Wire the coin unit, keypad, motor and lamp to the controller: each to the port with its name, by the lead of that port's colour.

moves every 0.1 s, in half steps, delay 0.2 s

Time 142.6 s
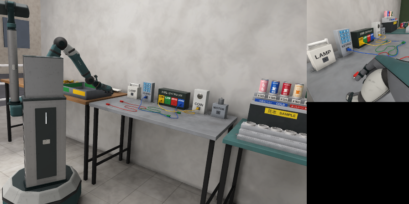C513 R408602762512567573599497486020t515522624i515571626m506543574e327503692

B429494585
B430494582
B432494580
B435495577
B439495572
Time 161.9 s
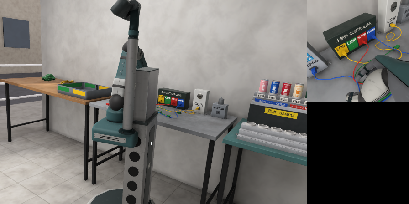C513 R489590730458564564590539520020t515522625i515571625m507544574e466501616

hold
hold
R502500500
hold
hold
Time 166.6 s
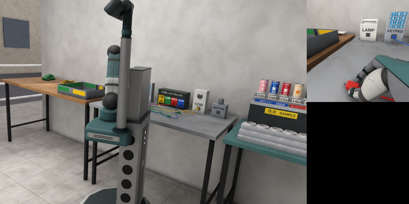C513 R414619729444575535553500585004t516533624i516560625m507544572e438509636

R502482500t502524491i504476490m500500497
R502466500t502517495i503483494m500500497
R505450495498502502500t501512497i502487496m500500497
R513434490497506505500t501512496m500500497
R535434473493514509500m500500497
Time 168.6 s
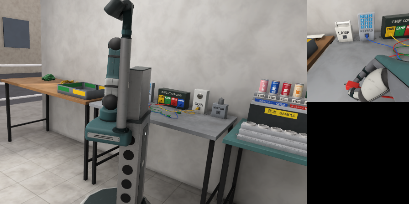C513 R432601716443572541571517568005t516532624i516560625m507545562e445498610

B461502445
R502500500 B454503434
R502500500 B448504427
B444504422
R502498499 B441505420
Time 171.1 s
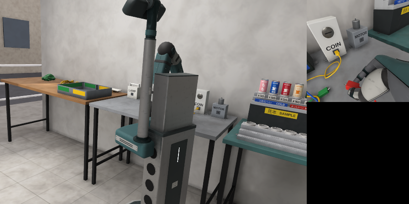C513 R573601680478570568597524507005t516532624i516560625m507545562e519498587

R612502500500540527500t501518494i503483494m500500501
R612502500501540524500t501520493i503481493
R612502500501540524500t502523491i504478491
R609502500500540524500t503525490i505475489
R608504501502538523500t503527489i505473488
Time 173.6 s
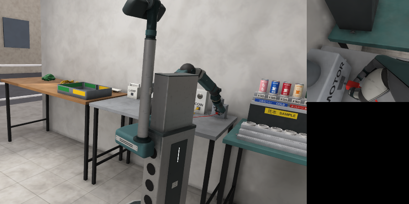C513 R638610696496564576569557456004t516533624i515561626m507545562e556527612

hold
R500498500499500501500
R500498503497500503500
R503500506
R504500507
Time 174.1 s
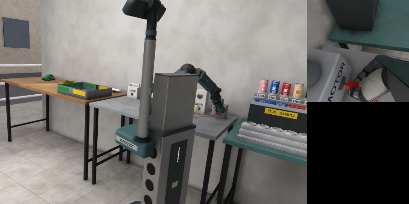C513 R638609696496564576569557456004t516533624i515561626m507545562e556527613

R505500509
R504500507
R503500506500500500500
Rt502515496i503483494m500500501
R501500504t503517494i504480492
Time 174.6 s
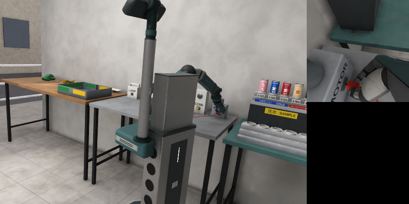C513 R639610698495565576569557455004t515534624i515561626m507545562e557529614

Rt503520493i504478491
R503500506t504526489i505472487
R504498516t505531486i506468484
R506498524i506468484
R509496530
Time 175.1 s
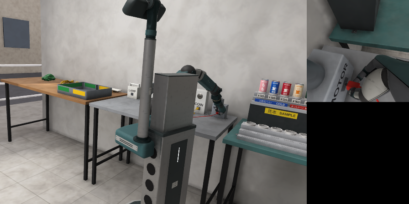C513 R639610698495565576569557455003t514534624i516560625m507545563e557529614

R507496531503500500500t505530486
R505498526
hold
R496500520501498499500
hold
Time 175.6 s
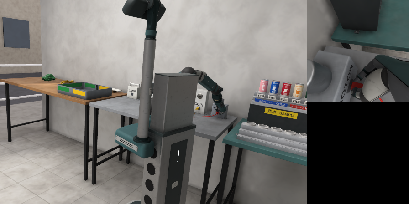C513 R641609701495565576568558455002t510536622i515562626m507545563e559533616

hold
R498498510
R498498504
R499498499
R500498494500500500500
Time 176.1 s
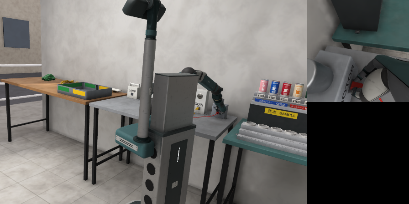C513 R641609701495565576568558455002t511536623i516562626m507545563e559533616

hold
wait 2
Rt504522491i504474489
Rt501508498i501491498
R500498500t500499500i500501500
R497498500t500497500i500503500
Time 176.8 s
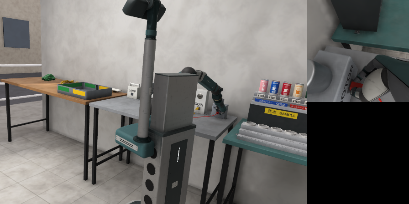C513 R641609701495565576568558455002t512536623i516562626m507545563e559532616

R496500498t501496500i500504500
R492502488
R485504478i500502500
R481504471t502498500i500500499m500499505
R483506472500502500500t502498501m500498507
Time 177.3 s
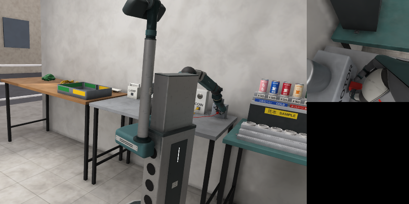C513 R640609700495565576568558455009t512531623i516566626m507545563e558531615

R489504483t502498501m499498508
Ri499500500m499500506
Rm500500502
Rt501500500i499499500m500500502
Rm500500502
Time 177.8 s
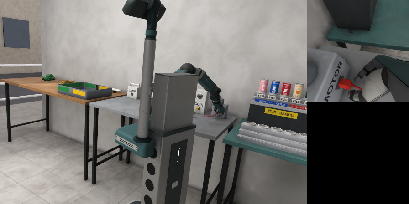C513 R637610695496565576568558455011t514528624i516566625m506543571e556527612

R499502501i500499500
R499504501t500505500i500495500
Rm500501501
Rt500504500i500494500
Rt500504500i500495500
Rt500501499i500498499
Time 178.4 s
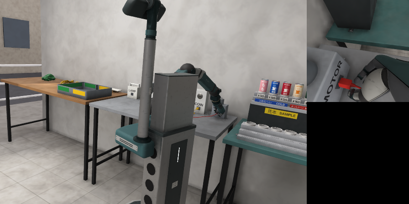C513 R637611695496565576568558455006t515532624i515562626m506543574e556527612

Rt501507498i501492497m500500498
Rt501502499i501496499m500500499
R501498504t501508498i502491498m500500498
R501498510500498500500t501513496i502486495m500500497
R502498511t502515495i503484494
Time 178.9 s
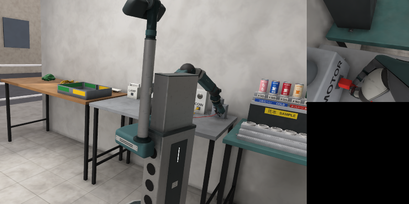C513 R637611695496565576568558455000t515537623i516556624m506544573e556527612

R504498513m500500497
R506498516m500500497
R506498519t502514495m500500497
R508498523t502513495m500500497
R508498526
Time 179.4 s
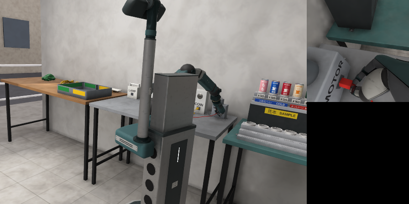C513 R637611695495565576568558455000t515538623i518555625m506544569e556528613

R508498526t503512496i501486494m500500497
Rt503511496m500500497
hold
Rt503511497i502486495m500501498
R506500521t504512496i503485494
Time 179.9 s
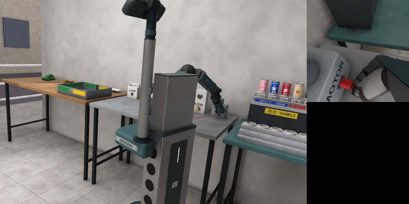C513 R637610696495565575567558454000t513539623i516555625m507544565e557529613

R504500516
R501500507
R499502501t503511497i502486495
R497500494t503510497i502487495
hold
R497500497500500500500t502508497i502489496
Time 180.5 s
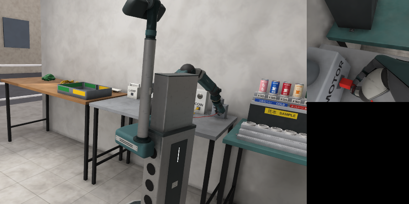C513 R637610696495565576568558455000t514539623i517556625m507545563e556527613

Rt501506498i501492497
Rt501504499i501493498
Rt500504499i500494498
Rt500499500i500499500m500500502
Rt499491500i499509500m500498504
Rt500486500i499515500m500499509
Rt500487500i499515500m500499505
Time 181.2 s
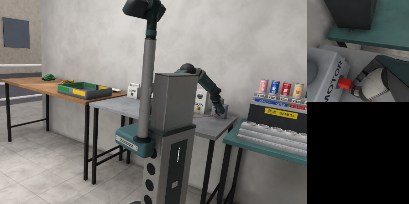C513 R637611695495565576568558455000t516537624i516555625m507545563e556527612

Rm500500503
Rm500500502
Ri500501500
R500498500m500500502
R500492494m500500502
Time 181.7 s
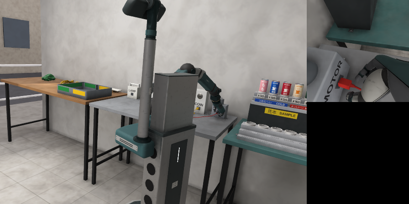C513 R636610695495565576568558455019t515523624i515571625m507543571e556527612

R501482486m500500502
R498466469499500499500
R495454456497496497500
R488452451490482490500
R483464455485466481500
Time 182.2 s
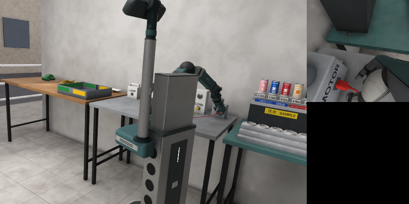C513 R636606691496566575569557454020t515522624i515572625m507543574e555524610

R483480472480450475500
R482492489477442469500
R483500497476438468500
R482500498474438466500
R482500498474440466500
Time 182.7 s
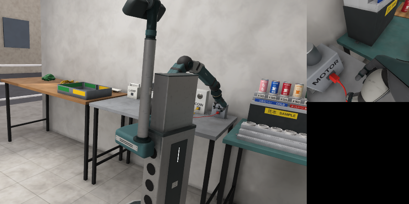C513 R632600682485578560591535478020t515522624i515572625m507543574e549516603

R480500499474440466500
R479500498473440465500
R477500499473440465500
R477502499472442464500
R477502499472442464500
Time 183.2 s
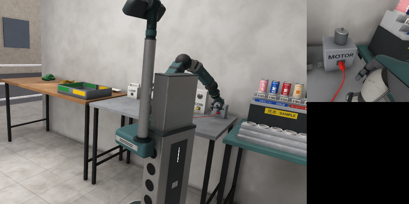C513 R627600680487594531597505525020t515522624i515572625m507543574e546513602

R476500498472442464500
R476502498472444464500
R479502498476452468500
R485502498481464474500
R492502500489480485500
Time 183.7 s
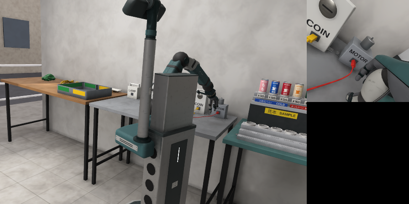C513 R622601679510599505571489570020t515522624i515572625m507543574e542510601

R496502501
hold
hold
hold
B505500503
B513500509
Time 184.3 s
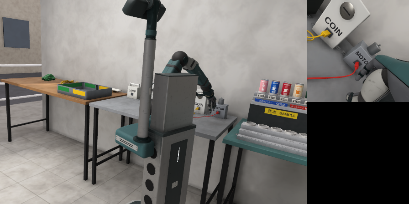C513 R621601678518598500560488579020t515522624i515572625m507543574e541509600

B522500517
B531501523
R499498499 B540501529
B549501534
R497500503 B556502539
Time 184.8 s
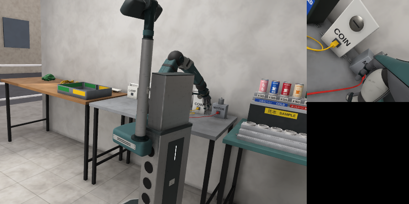C513 R610601688518598501557488581020t515522624i515572625m507543574e533509607

B561502544
R498500501 B566503547
B570503549
B573504552
B574504551
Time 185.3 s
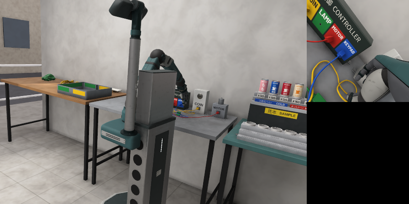C513 R569601719518598504545488588020t515522624i515572625m507543574e504509628

B573504551
B572503549
B570503549
B566503547
B561503544
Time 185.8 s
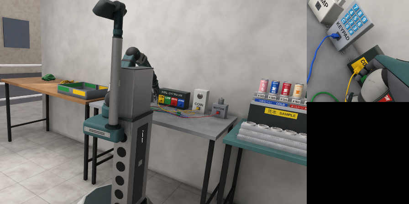C513 R509601750517598507528488595020t515522624i515572625m507543574e462509648

B555502538
R500500500500500500500 B549502533
R500500500 B541502528
B532501522
B522501514
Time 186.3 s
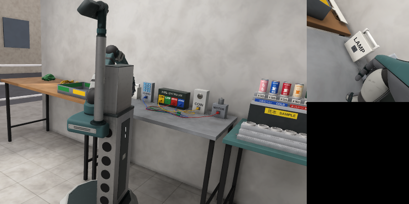C513 R457601767516598510513488598020t515522624i515572625m507543574e426509659

R504498499 B513501508
B505501503
B502501495
B504501486
B508501476
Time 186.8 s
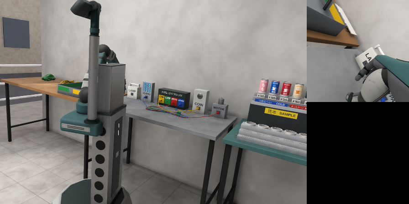C513 R439601770515598510508488599020t515522624i515572625m507543574e414509661

B511500466
R502500500 B514500456
B517500447
B519500439
R500500500 B521499431
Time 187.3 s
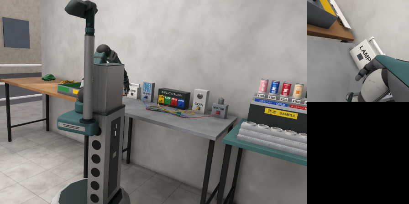C513 R448601769516598509516488598020t515522624i515572625m507543574e414509662

B523499424
B524499419
R500500500 B526498415
B527498410
B528498408
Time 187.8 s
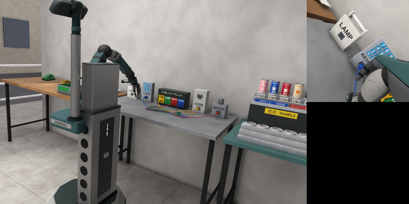C513 R474601761518598505539488591020t515522624i515572625m507543574e415509665

R500500500500500500500 B528497407
B528497407
B528497409
B527497413
B526497416
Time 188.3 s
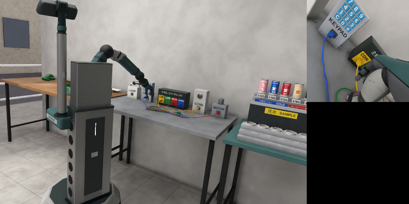C513 R504601741518598499565488575020t515522624i515572625m507543574e418509668

B525498422
B523498428
B521498434
B519498441
R500500500 B517498450
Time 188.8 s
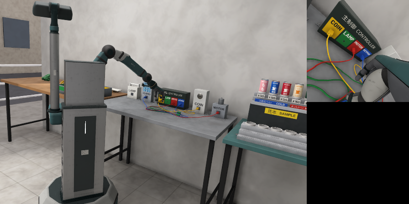C513 R524601716517598494584488553020t515522624i515572625m507543574e422509670

B514499458
B511499467
R500500500 B508499477
R499500502 B505499486
R499500504 B502499494
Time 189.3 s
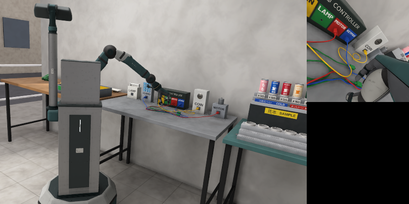C513 R533601698516598491592488538020t515522624i515572625m507543574e424509670

hold
hold
R502500501498498499500 B500500500
R514500502491490495500
R530500504483482493500
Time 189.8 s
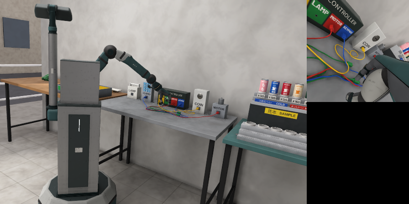C513 R534601695516598491593488536020t515522624i515572625m507543574e424509671

R544502506474472490500
R554502509466464486500
R557502510465462484500
R558502508465464484500
R550502506468468487500
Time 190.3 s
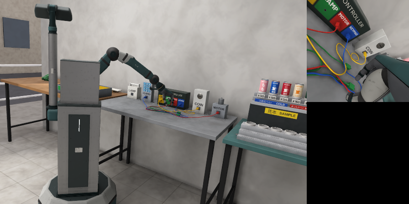C513 R542601696525594478583490555020t515522624i515572625m507543574e430513672

R538502505476476489500
R520500503485486494500
hold
hold
hold
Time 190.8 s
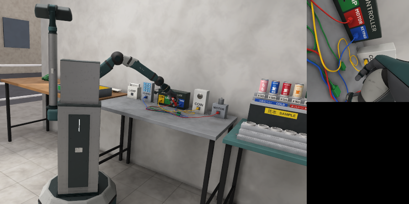C513 R554602697541584464567499574020t515522624i515572625m507543574e437520674

R505518495t500504500i500496500
R513540489
R519560485499502498500i500496500
R519564483t500503500i500497500
R514556485i500496499
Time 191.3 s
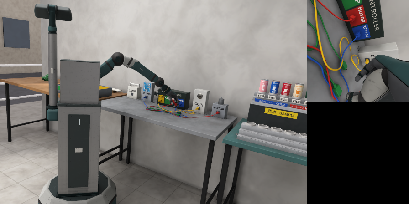C513 R555605696542583464567499575016t515525624i515569625m507543574e439522674

R511542489498500499500i500498500
R508526494t500504499i500495499
R504516495t500499500i500502500
R501510498t500506499i501495499m500500499
Rt500497501i500502501m499500500
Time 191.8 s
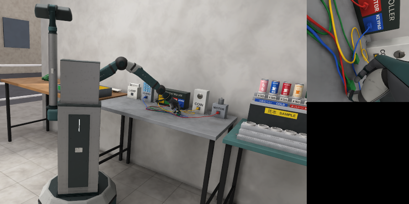C513 R559617693542582462567499574011t515528624i515565625m507543574e444528674

Rt500504499i500495499m500500499
Rt500498501i499503501m500500501
Rt500498501
Rt500497501
R500502500t500503501i500495500
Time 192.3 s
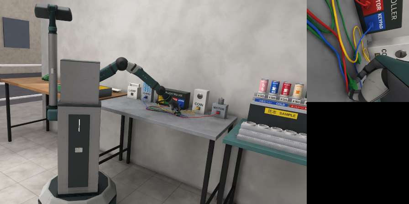C513 R559619693542582462567499574008t515530623i516563625m506543573e445529674

Rt500505500
Ri500494500
Rt500506500i500498500
Rt501507498i501493498
Rt502518495i503482494m500500497
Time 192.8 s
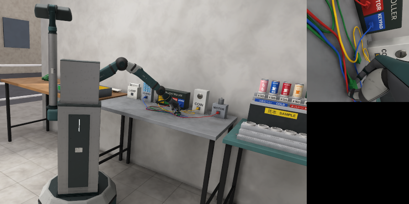C513 R559619692542582462567499574007t514531625i515562626m507543574e445529674

Rt504528489i505472488
Rt504530487i506470486m500500497
Rm500500497
Rm500500497
Rm500500497
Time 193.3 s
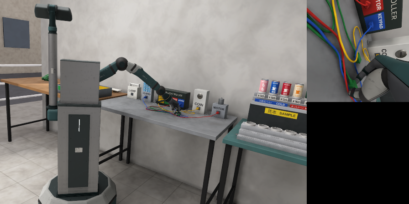C513 R559619692542582462567499574003t514533624i516559626m507543572e445529674

Rm500500497
hold
Rm500500497
R500496500
R500490500m500500497
R499480502
R497470503
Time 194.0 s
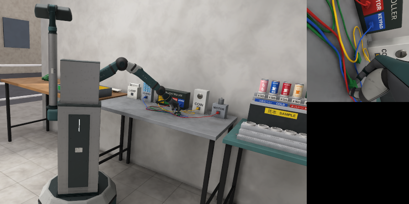C513 R559619692542582462567499574003t514533624i516560625m507544566e445529674

R495458505m500501498
R493450504
R493452502
R495462503
R498480501
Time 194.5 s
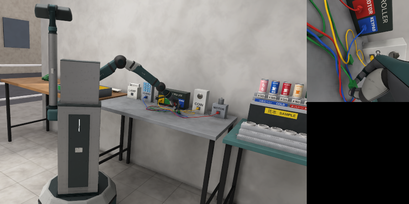C513 R558610693542582463567499574004t514533624i516560626m507545563e442525674

R499492502
hold
hold
R497498503
R481494515496494501500
